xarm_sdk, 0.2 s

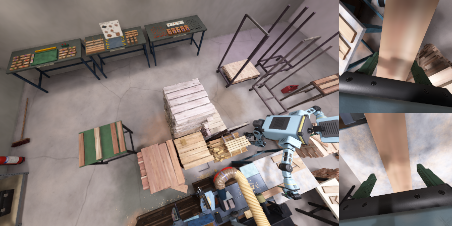R 326 -794 55, 6 10 -99, -83 56 1, 102. L 384 201 141, -4 -36 -93, 10 93 -36, 76. Base. Camera -1115 -1411 1889, -24 31 -92, 80 60 0
right.set_servo_cartesian([326.3, -794.4, 54.5, 179.5, 6.7, -124.1])
right.set_gripper_position(785)
left.set_servo_cartesian([383.6, 201.4, 140.8, -158.9, 0.1, 173.6])
left.set_gripper_position(584)
base.move(0.0, 0.0, 0.0)

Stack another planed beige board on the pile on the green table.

right.set_servo_cartesian([305.9, -818.7, 35.4, 179.6, 2.1, -124.1])
left.set_servo_cartesian([383.4, 201.4, 141.7, -158.9, 0.0, 173.6])
left.set_gripper_position(507)
